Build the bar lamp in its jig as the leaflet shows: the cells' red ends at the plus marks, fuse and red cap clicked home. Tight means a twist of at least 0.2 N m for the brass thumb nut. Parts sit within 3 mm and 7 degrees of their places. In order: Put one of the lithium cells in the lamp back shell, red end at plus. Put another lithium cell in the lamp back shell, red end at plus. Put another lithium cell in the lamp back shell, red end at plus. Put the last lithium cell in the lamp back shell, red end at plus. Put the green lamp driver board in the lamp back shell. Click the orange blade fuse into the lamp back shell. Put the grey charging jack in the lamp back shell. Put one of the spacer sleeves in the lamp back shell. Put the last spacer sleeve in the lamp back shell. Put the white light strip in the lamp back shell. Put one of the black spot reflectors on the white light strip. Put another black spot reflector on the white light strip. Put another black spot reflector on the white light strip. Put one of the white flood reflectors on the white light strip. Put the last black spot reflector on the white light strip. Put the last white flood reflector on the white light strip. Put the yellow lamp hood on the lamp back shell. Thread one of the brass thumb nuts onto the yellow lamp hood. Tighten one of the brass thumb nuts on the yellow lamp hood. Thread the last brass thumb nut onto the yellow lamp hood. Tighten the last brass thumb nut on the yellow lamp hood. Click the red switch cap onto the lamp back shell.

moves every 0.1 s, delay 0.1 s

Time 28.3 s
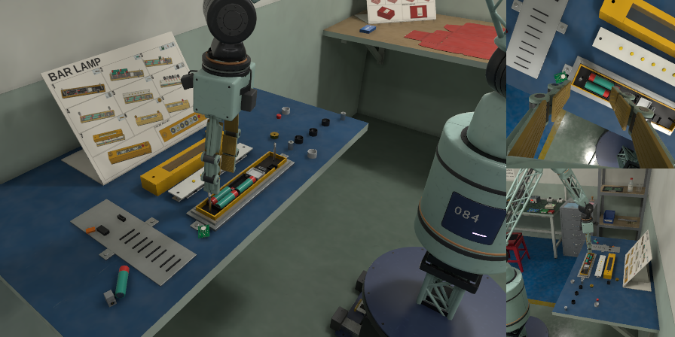C534 R480627431491600500531503595078e559448446

R462503451499490505500
R463505451499490505500
R463506451499491505500
R463507451499491505500
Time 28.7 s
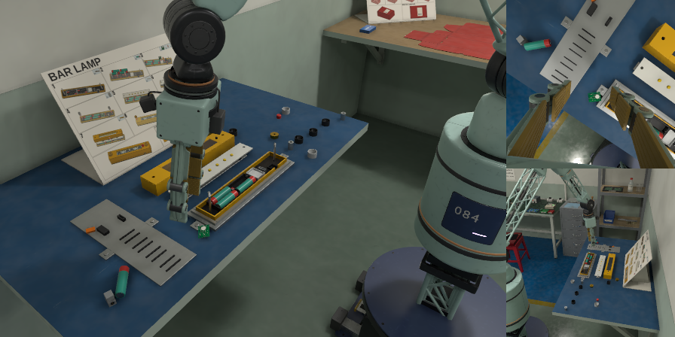C534 R464628410487599499516503599078e552455434

R463509452500490505500
R464512453500488506500
R469514458500487506500
R474515467500487507500
